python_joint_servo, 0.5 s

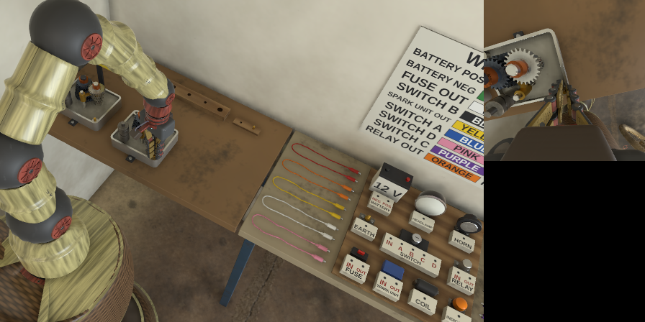R joints 0 -3 42 111 3 30 5, 440 6 60, 0 3 -100, -14 -99 -3, 6. Torso joints 172. Base. Camera -192 -467 1169, 56 18 -81, 50 -85 16
arm.servo_j([0.005, -0.053, 0.731, 1.932, 0.052, 0.525, 0.087])
arm.gripper.move(0.006)
torso.move(0.172)
base.move(0.000, 0.000, 0.000)

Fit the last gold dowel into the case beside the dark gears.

arm.servo_j([0.004, -0.061, 0.724, 1.937, 0.050, 0.536, 0.089])
arm.gripper.move(0.021)
